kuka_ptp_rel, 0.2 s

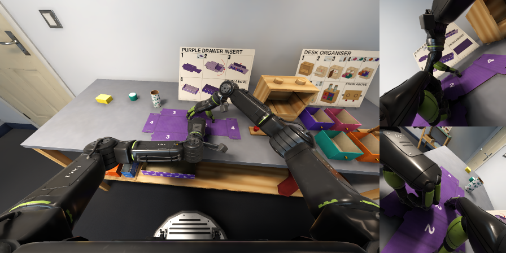R joints 66 20 -59 61 88 -73 -51, 577 -61 9, -1 1 -100, 14 99 1, 96, tips 9 -18 118, 21 111 121, 3 117 119, -13 116 117, -28 112 97. L joints 59 15 -88 107 -8 -84 85, 509 -54 22, 52 -8 -85, -85 11 -52, 0, tips 18 -27 108, 19 -31 83, 6 -43 74, -10 -40 67, -21 -39 60. Torso joints 312. Base. Head 0 48. Camera 100 0 499, 67 0 -74, 0 -100 0

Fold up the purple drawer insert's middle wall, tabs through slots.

R: SET_thumb({thumb_x 0.0, thumb_y -1.5, thumb_z -0.1})
R: SET_index({index_x -0.3, index_y -0.9, index_z 0.7})
R: SET_middle({middle_x 0.1, middle_y -1.2, middle_z 0.2})
